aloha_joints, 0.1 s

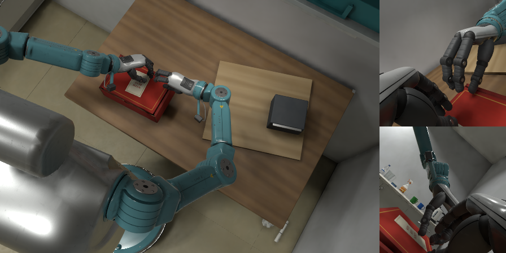R joints 38 30 -50 62 -41 64 74, 459 -80 121, 5 74 -67, 4 67 74, 29, tips 15 22 126, 21 66 125, 4 66 125. L joints 68 28 -101 98 22 -32 80, 461 -22 111, -1 -37 -93, -86 47 -18, 11, tips 16 -33 125, 21 -59 126, 4 -59 125. Torso joints 408. Base. Camera 34 -368 1328, 25 11 -96, 38 -92 0
[1.195, 0.496, -1.755, 1.710, 0.383, -0.553, 1.402, 0.12, 0.016, -0.033, 0.125, 0.021, -0.059, 0.126, 0.004, -0.059, 0.125, 0.657, 0.518, -0.864, 1.083, -0.719, 1.125, 1.291, 0.30, 0.015, 0.022, 0.126, 0.021, 0.066, 0.125, 0.004, 0.066, 0.125, 0.408, 0.000, 0.000, 0.000]

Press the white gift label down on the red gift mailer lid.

[1.277, 0.587, -1.778, 1.778, 0.478, -0.524, 1.356, 0.38, 0.015, -0.019, 0.125, 0.021, -0.075, 0.126, 0.004, -0.075, 0.125, 0.675, 0.599, -0.851, 1.177, -0.701, 1.124, 1.362, 0.54, 0.015, 0.011, 0.125, 0.021, 0.081, 0.125, 0.004, 0.082, 0.125, 0.409, 0.000, 0.000, 0.000]
